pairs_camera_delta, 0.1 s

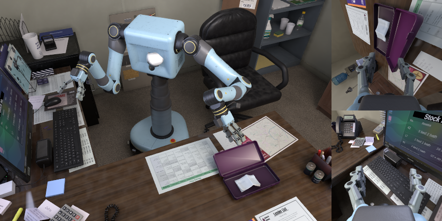R -495 -73 1242, -34 91 -25, -92 -26 30, 104. L 319 137 1106, 49 86 16, -36 3 93, 58. Camera 999, -2 -73 -68

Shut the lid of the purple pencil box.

R: position x=+0 y=+0 z=+0 | L: position x=-10 y=-1 z=+30 rotation rx=-1.5 ry=+6.7 rz=-2.9 grip=-3
